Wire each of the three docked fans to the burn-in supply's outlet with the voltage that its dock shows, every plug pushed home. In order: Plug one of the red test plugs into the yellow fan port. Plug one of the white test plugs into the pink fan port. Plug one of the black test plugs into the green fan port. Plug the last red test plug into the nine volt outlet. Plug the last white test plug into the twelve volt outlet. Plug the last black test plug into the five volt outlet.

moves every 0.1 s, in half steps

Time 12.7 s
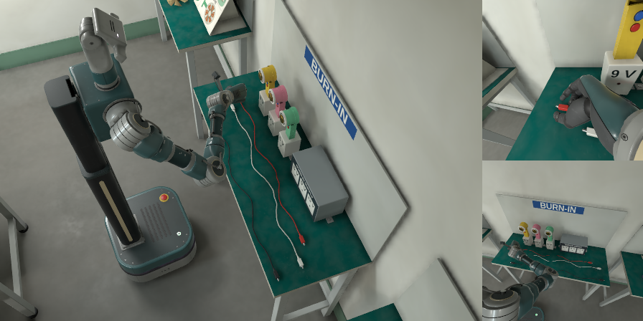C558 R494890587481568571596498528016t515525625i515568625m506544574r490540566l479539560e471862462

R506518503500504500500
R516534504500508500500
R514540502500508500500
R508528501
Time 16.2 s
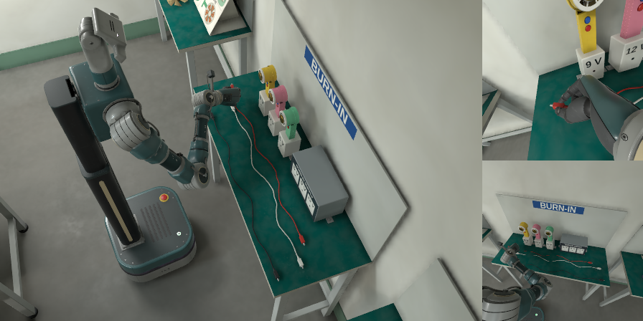C558 R492885582502559581599508492001t515536625i516558626m506545563r490542556l478542551e455873464

R493480475511538511500t503525490i505475489
R495484475509538513500e461518520
R497484473509538513500t504521492i501478491e465514522
R499486474506540515500t504519493i503481492e466512528
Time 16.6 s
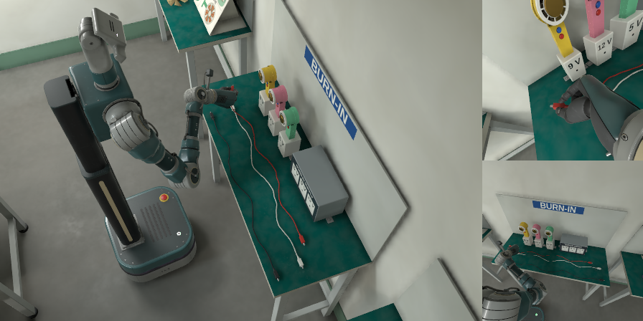C558 R492881576521554582591520464000t514536625i516558626m506545563r490543556l478542551e446877468

R501490474504538515500t503513496i502487496m500500499r500501500
R503494472504538515500t503514496i502486495
R507496473503540512500t503513496i502487496
R509498471501540512500
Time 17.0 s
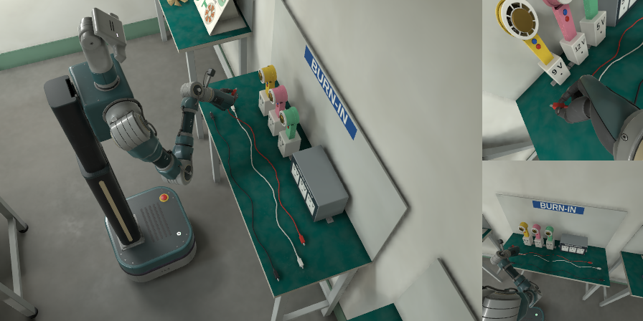C558 R493879571534554577578529445001t515536625i516558626m506545562r490543556l478542551e439879474

R511502473500540514500t502514495i502486495e488496535
R513504473498540514500t501513496e515490528
R517506474497540512500i502487495e535482524
R519510476495538511500t502515495i503486495e546478523
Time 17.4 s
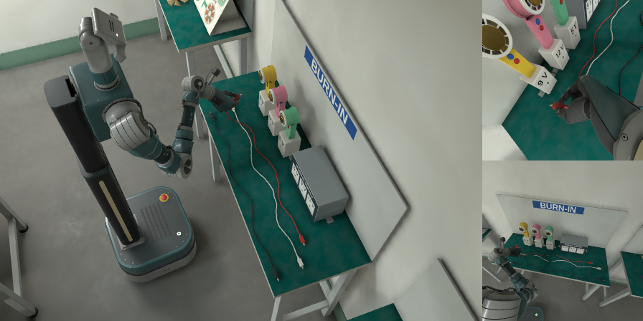C558 R497880564551558563554536424001t515535625i516558626m506545562r490543556l478542551e441878480

R523512478495540511500t502514496i502487496e547474526
R524514481495540511500e549472530
R528518485493540509500e547470530
R534524488493532507500e539474525
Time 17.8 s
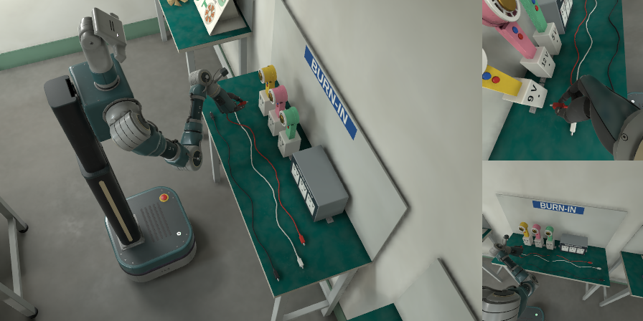C558 R503883559561564546529536411001t515536625i516558626m507545562r490543556l478542551e450872485

R541530495e525482513
R534526498e512492501
R516514500500500500500e506496499
Rt501513496
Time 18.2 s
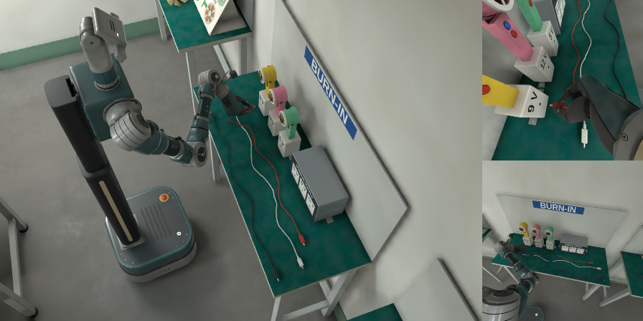C558 R509888558563566540521535409001t515536625i516558626m507545562r490543556l478542551e454870486

hold
hold
R511498505500496496500
R525498509503494492500e502500502
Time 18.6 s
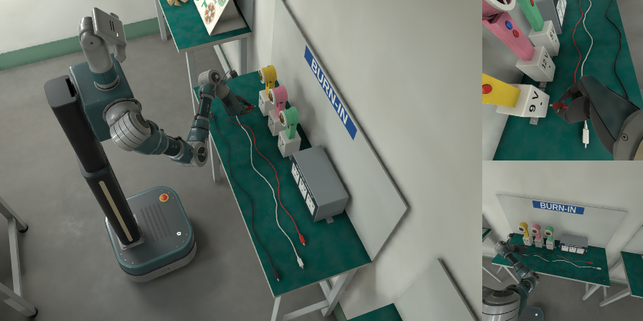C558 R511888559564565541523535409001t515536625i516558626m507545562r490543556l478542551e454870486

R529498509e502498504
R521498509
R513496508
R511498505e518488504
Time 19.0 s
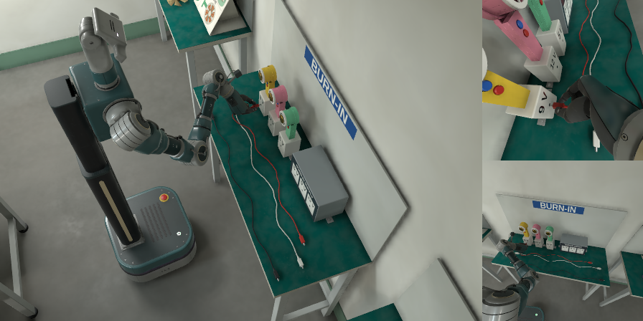C558 R515888560565564542524535410001t515536625i516558626m507545562r490543556l478542551e455869487

R509498507500502500500e521484507
R509500507500504500500e521484510
R507500507500504502500t501515495i503484494
Rt501517494i503481493
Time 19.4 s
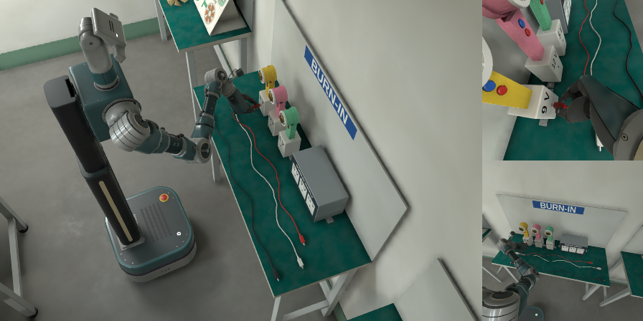C558 R517888561565565540522535409001t514536625i516558626m507545562r490543556l478542551e458867488

R504498502500500500500t503519493i504479492
Rt503521492i504477490
Rt504523491i505475489
Rt504523491i502473488
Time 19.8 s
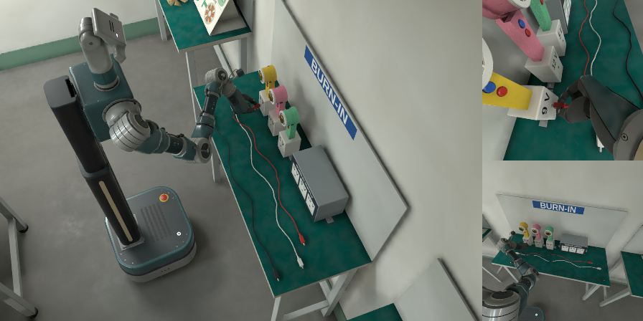C558 R517888561565565540522535409000t513537624i516558626m506545562r490543556l478542551e458867488

Ri503474489
hold
R500500504500500498500t506526489i505472487
R502500504503506488500t506528488i506470485
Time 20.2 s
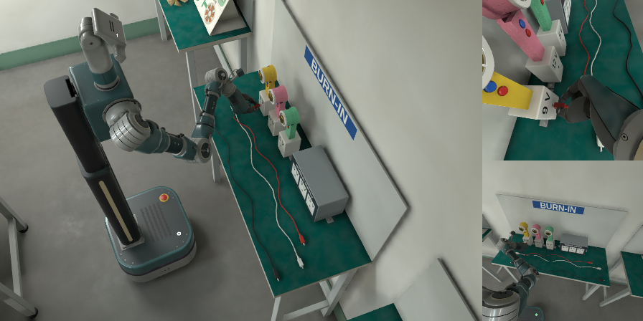C558 R517888561566564540522535409000t513537624i516558626m506545562r490543556l478542551e458867488

R502502504507510477500t507529487
R503502506510514469500e464516512
R503502508510516469500i506470485e434526527
R507500509507514479500t506529487e440518533
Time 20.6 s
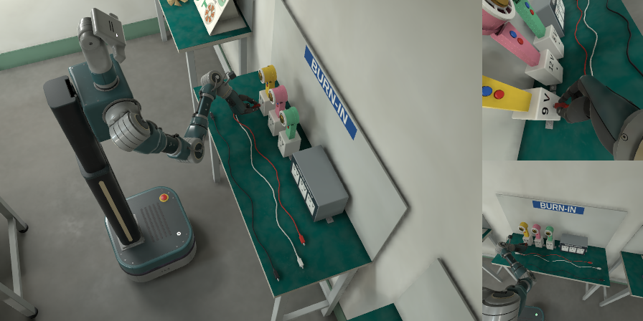C558 R517888561579549536519536409000t512537624i516558626m506545562r490543556l478542551e451870491

R511498509503510490500e468502531
R517494510500506498500e491490527
R519496510500506500500e497488526
R517496510
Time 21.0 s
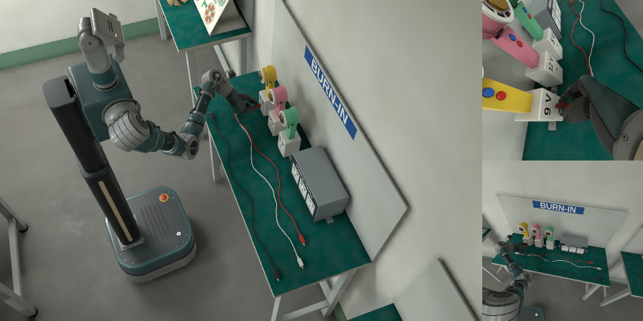C558 R518888562582549531514536408000t508539623i516559626m507545562r490543556l478542551e446870496

hold
hold
R517498510500502498500t510528488i506467484
R521498512500504500500t511529487i507467483e501488522
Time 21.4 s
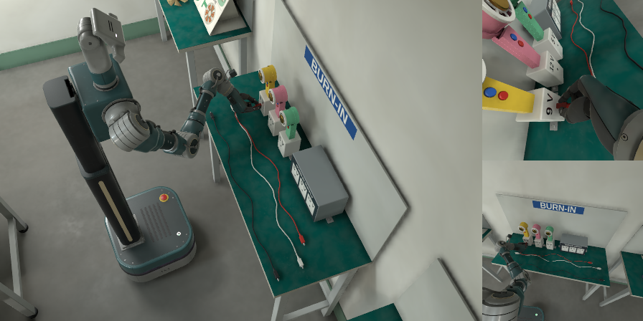C558 R519887562582548531514536408000t507539623i516559626m507545562r490543556l478542551e446869497

hold
Ri506466483
hold
hold
R504502500503486494500e509512471
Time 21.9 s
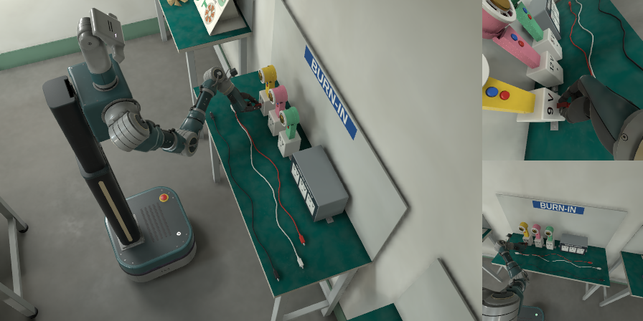C558 R519887562582549529512536407000t507540623i516559627m507545562r490543556l478542551e446869499

R493502493503476490500e515522439
R493502493503478490500e512518447
R494502497e507508477
R494500501
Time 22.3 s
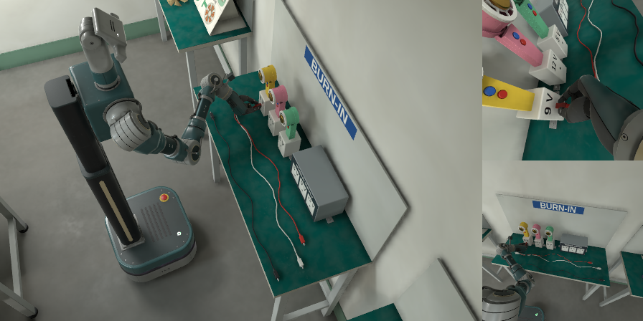C558 R519888562580545539524536410000t509538624i517558626m506545562r490543556l478542551e447872491

hold
Rt509528488i505469485
Rt509525490i505472487m500500501r500499501l500500501
Rt508512496i502485494m500499505r500499502
R494500499500500500500t507496500i500501498m500498509r500499505l501498504e506498497
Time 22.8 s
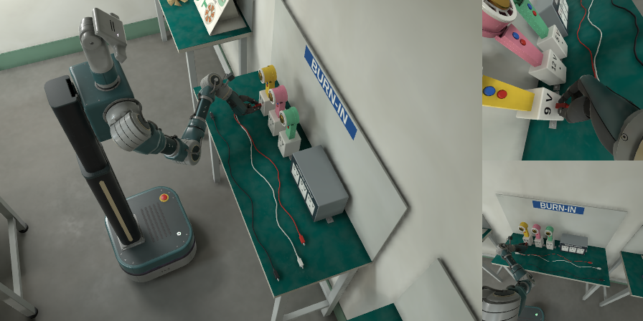C558 R519888562580545539524536410000t509537624i516558626m507545564r490543557l478542551e447872490

Rt506491500i499507499m500499506r500498506l501497507
R491500495499496506500t505491500i498508499r500499504
R487500492494486517500i498507500m500500502e520498480
R485500490489480527500t500498500i499502500r500500502l500500502e531494473
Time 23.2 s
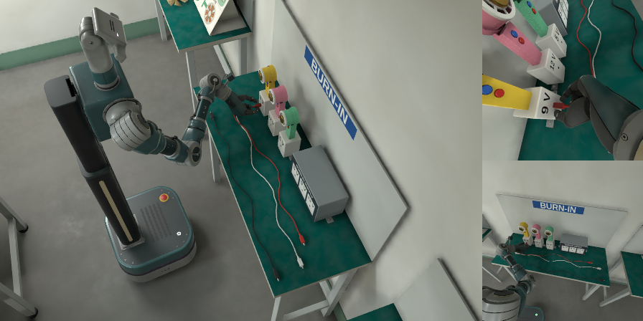C558 R517888561576550542525536410012t515528624i515566625m507543570r490541562l479539558e449872488

R487498490489476529500i500499500m500500502
R485500492491482525500m500500502r500500502
R483502494m500500502r500500502
R484502498498498504500m499500502
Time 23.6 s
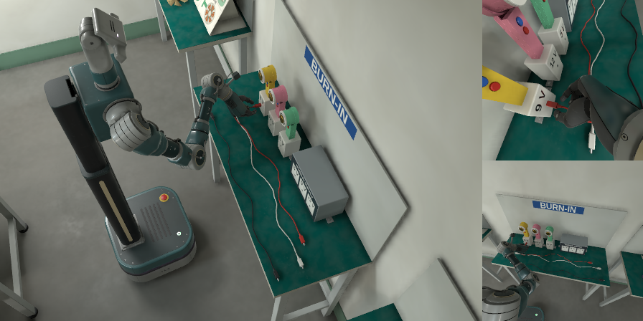C558 R514889560562563547530535412011t515528624i515566625m507543573r490541565l478539559e452872485

Rr500499501
hold
R498500500
hold
Rt500502500i500498500
R500500502t500508500i501493500
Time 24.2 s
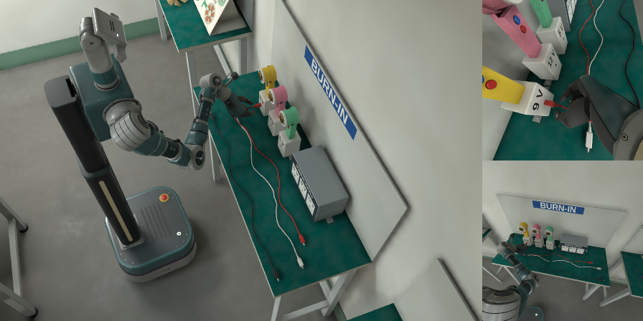C558 R513889560562563546530535411011t515528624i515565625m506543574r490540566l478539559e451872484

R502500502t500502500i500499500
Rt501507498i501493498m500500499r500500499l501500499
Rt500502500i500497500m500501500r500500501l501500500
R498500502i500498501r500500501
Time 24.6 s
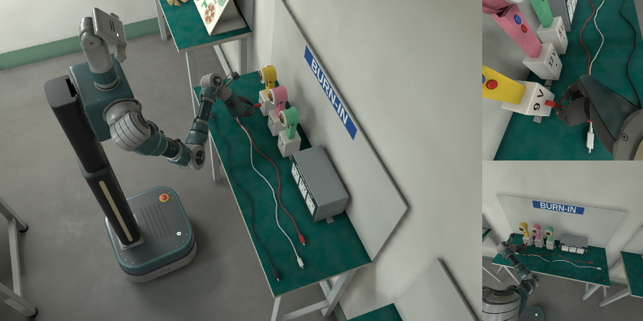C558 R513889560562563546530535411002t516534623i516559624m506543574r490540565l479539559e452872485

Rt500501501i500499501m500500501l500500501
R502500502t500499500i500499500
R506498503t500507498i501492497m500500499r500500498l500500499
R505498505t500501500i500498500m501500500r500500499l500501500
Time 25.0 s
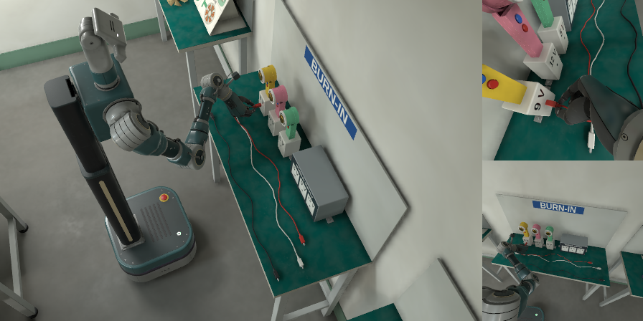C558 R514889560562563546530535411001t515535624i516558625m506543574r490540566l479539560e452872485

R504498504500502500500t500503499i500497499
Rt501509497i502491497m500500497r500501498l500501498
Rt502516494i503484493r500500497
Rm500500497
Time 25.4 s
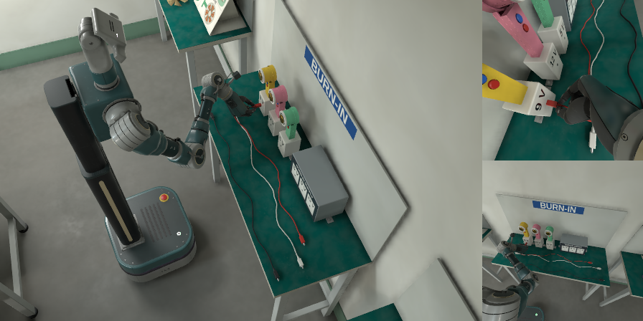C558 R514889560562564546529535411000t515538623i516555624m506544572r490541564l479540558e452871486

Rm500500497r500500497l501500498
Rm500500497r500500497l501501498
Rm500500497l501501498
Rm500500497r500500497l500500498
hold
